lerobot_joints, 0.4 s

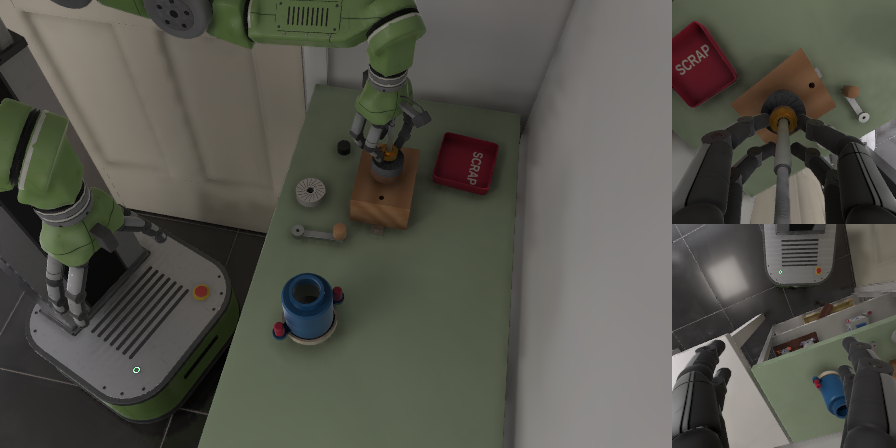R joints -17 -47 91 75 105 165 32, 373 -109 236, 0 0 -100, 0 100 0, 126, tips 18 -74 147, 18 74 147, -18 74 147, -18 -74 147. L joints 19 -1 69 29 139 120 -167, 533 348 139, 0 0 -100, -30 -95 0, 26, tips 18 20 148, 18 -22 148, -18 -15 147, -18 15 147. Torso joints 748. Base. Camera 824 -255 918, -29 45 -84, 85 53 0
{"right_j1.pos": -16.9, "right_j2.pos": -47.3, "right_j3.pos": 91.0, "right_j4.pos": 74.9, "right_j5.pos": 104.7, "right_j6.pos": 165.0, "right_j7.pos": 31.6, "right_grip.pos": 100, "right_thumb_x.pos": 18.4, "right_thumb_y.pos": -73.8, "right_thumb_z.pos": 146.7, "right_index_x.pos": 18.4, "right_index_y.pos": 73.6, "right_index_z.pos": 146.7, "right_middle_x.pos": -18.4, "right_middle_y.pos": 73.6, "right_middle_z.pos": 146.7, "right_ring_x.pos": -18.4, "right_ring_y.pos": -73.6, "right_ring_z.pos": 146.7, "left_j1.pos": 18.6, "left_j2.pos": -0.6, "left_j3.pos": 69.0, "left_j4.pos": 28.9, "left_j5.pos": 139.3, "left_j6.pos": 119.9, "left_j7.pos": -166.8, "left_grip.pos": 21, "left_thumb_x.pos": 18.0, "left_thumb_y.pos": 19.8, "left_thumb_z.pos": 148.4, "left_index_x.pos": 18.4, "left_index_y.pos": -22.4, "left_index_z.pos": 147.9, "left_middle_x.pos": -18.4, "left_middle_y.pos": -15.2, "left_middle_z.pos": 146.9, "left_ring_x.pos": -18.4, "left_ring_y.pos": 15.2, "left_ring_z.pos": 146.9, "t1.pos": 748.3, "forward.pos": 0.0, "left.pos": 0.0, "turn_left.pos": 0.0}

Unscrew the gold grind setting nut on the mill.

{"right_j1.pos": -16.9, "right_j2.pos": -47.4, "right_j3.pos": 91.0, "right_j4.pos": 75.0, "right_j5.pos": 104.7, "right_j6.pos": 165.0, "right_j7.pos": 31.6, "right_grip.pos": 100, "right_thumb_x.pos": 18.4, "right_thumb_y.pos": -73.8, "right_thumb_z.pos": 146.7, "right_index_x.pos": 18.4, "right_index_y.pos": 73.6, "right_index_z.pos": 146.7, "right_middle_x.pos": -18.4, "right_middle_y.pos": 73.6, "right_middle_z.pos": 146.7, "right_ring_x.pos": -18.4, "right_ring_y.pos": -73.6, "right_ring_z.pos": 146.7, "left_j1.pos": 18.5, "left_j2.pos": -0.5, "left_j3.pos": 68.8, "left_j4.pos": 29.1, "left_j5.pos": 139.2, "left_j6.pos": 120.1, "left_j7.pos": -165.7, "left_grip.pos": 7, "left_thumb_x.pos": 18.1, "left_thumb_y.pos": -19.9, "left_thumb_z.pos": 121.9, "left_index_x.pos": 18.4, "left_index_y.pos": 29.6, "left_index_z.pos": 108.8, "left_middle_x.pos": -18.4, "left_middle_y.pos": 29.8, "left_middle_z.pos": 113.1, "left_ring_x.pos": -18.4, "left_ring_y.pos": -28.8, "left_ring_z.pos": 113.1, "t1.pos": 748.2, "forward.pos": -0.1, "left.pos": -0.1, "turn_left.pos": 0.0}
